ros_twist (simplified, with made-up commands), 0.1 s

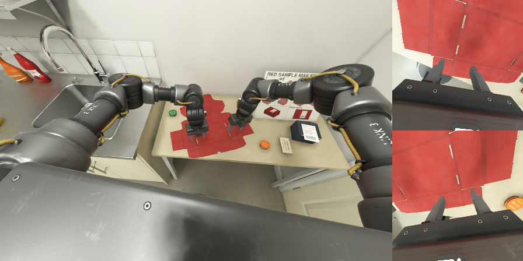R 574 -135 92, -3 6 -100, 40 -91 -7, 60. L 486 68 90, 3 -6 -100, 41 -91 7, 60. Base. Camera 119 12 730, 53 10 -84, 18 -98 0

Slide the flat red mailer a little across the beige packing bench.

right_twist: {linear: {x: 0.000, y: 0.001, z: -0.075}, angular: {x: 0.00, y: 0.00, z: 0.00}}
right_gripper: {position: 0.060}
left_twist: {linear: {x: 0.003, y: 0.000, z: -0.074}, angular: {x: 0.00, y: 0.00, z: 0.00}}
left_gripper: {position: 0.060}
cmd_vel: {linear: {x: 0.000, y: 0.000}, angular: {z: 0.00}}
